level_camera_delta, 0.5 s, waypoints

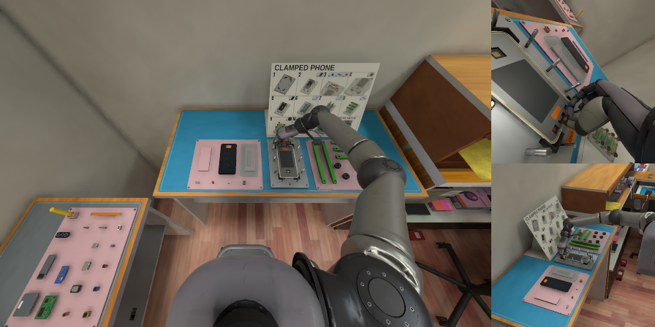R 153 583 443, -10 99 0, -99 -10 0, 0, tips 14 30 91, 16 45 92, 5 36 59, -8 35 53. Base. Head 0 59. Camera 603, 0 86 51, 100 0 0

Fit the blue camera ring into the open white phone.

R499503500500500500501t501503499i501497499m500500500r500500500 B500500500
